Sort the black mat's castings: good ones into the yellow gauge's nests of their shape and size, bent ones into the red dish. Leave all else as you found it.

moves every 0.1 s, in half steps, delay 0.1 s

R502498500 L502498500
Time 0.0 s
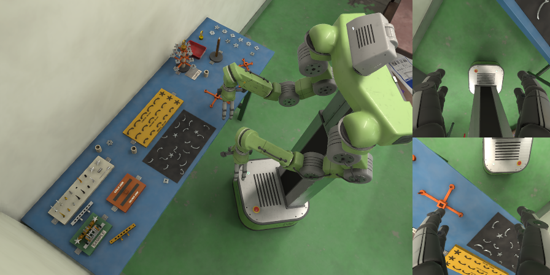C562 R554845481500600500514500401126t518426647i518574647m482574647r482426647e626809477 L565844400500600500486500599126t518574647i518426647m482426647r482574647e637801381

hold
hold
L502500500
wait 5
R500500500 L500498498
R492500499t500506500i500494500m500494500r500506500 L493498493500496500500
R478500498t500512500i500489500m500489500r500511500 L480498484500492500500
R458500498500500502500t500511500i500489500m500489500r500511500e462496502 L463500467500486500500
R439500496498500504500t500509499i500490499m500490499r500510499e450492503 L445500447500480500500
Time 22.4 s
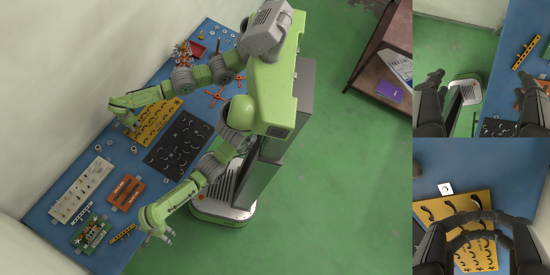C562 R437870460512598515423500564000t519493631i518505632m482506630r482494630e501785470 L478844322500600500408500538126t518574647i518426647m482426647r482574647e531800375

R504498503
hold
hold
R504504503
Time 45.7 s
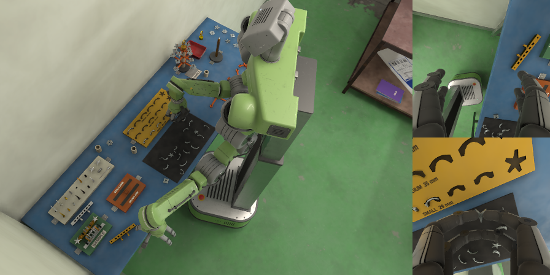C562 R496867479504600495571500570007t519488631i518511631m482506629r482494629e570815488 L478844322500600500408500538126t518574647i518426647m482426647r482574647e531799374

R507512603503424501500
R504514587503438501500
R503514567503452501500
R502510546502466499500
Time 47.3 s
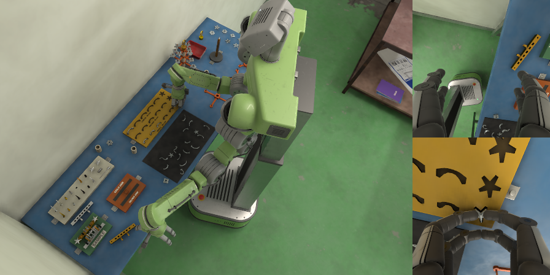C562 R497874501506600498526500597007t519488631i518511631m482506629r482494629e569814489 L478844322500600500408500538126t518574647i518426647m482426647r482574647e531799375

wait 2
Rt500502499i500497498m500498499r500502499
Rt500500501i500499500m500499500r500501500
Rt500499500i500501500m500501500r500499500
Rt500498500i500502500m500502500r500498500
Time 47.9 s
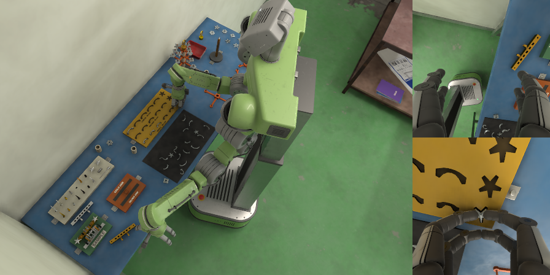C562 R497874501506600498526500597007t519488631i518511631m482507630r482493630e569814489 L478844322500600500408500538126t518574647i518426647m482426647r482574647e531799375

Rt500497500i500503500m500503500r500497500
Rt500497500i500504500m500504500r500496500
Rt500496499i500505499m500508500r500492500
hold
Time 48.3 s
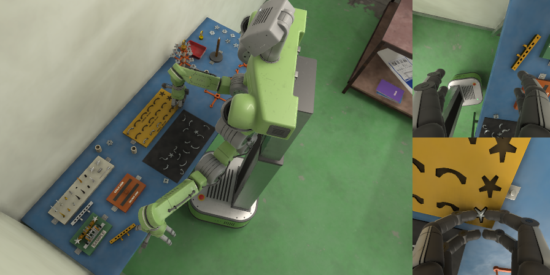C562 R497874501506600498526500597013t519485631i518514631m482510630r482491630e569814488 L478844322500600500408500538126t518574647i518426647m482426647r482574647e531799375

Rt500499500i500502500m500505501r500495501
hold
hold
Rr500499500
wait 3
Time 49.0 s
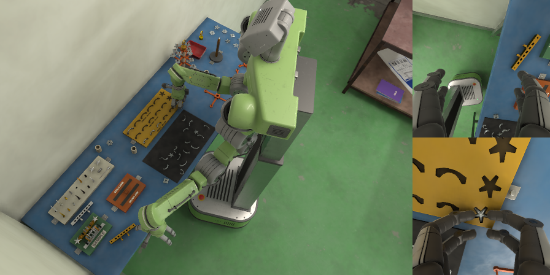C562 R497874501506600498526500597018t519483631i518517631m482516631r482483630e569814489 L478844322500600500408500538126t518574647i518426647m482426647r482574647e531799375

R501494502t500502499i500498499m500498499r500502499
R502488499t500504498i500495498m500495498r500505498
R505480491500498500500t500501500i500499500m500499500r500501500
R509476478499494498500t500502499i500496499m500496499r500503499
R516474455500490496500t500499501i500500501m500501501r500499501
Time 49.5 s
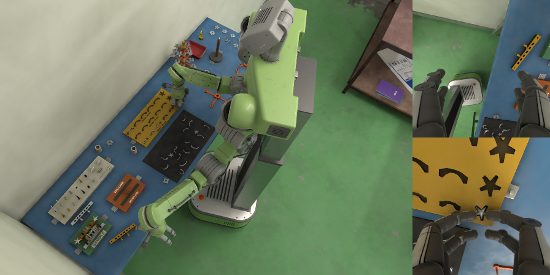C562 R497871499506600498525500597013t519486630i518515630m482514630r482486630e570812488 L478844322500600500408500538126t518574647i518426647m482426647r482574647e531799375

R522478434500486496500
R528484415499480494500m500502501
R530492406497478495500i500501500
R531496398497478495500i500501500
